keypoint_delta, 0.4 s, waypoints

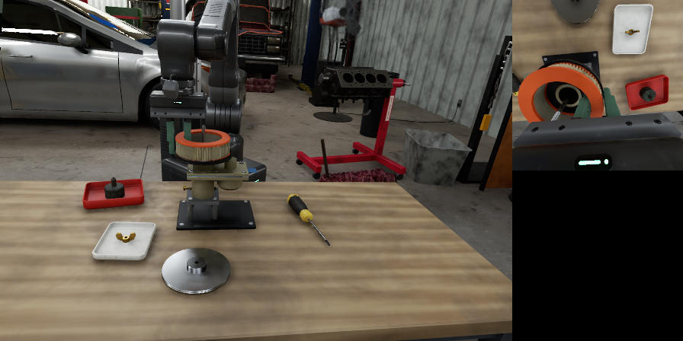R -152 266 736, 0 100 0, -99 0 -14, 21. Base. Camera 439, 3 39 92, 100 -7 0

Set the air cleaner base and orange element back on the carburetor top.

R500500501510500501491501498 B500500500
